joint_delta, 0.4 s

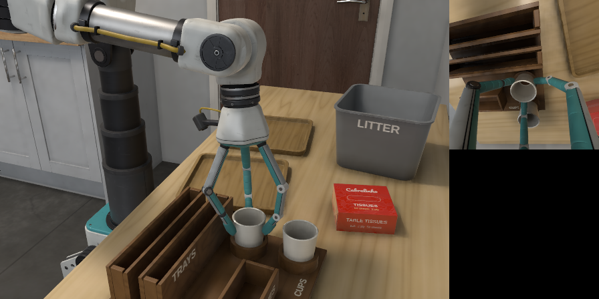R joints 67 63 -73 68 -106 75 138, 594 -517 64, 11 -13 -99, 67 74 -2, 48, tips 0 -30 199, 26 15 199, -27 15 199. Torso joints 406. Base. Camera 778 -1090 497, -33 84 -44, 93 36 -1

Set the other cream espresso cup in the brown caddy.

R500498500496500501503501t500499500i501501500m499501500 B500500500
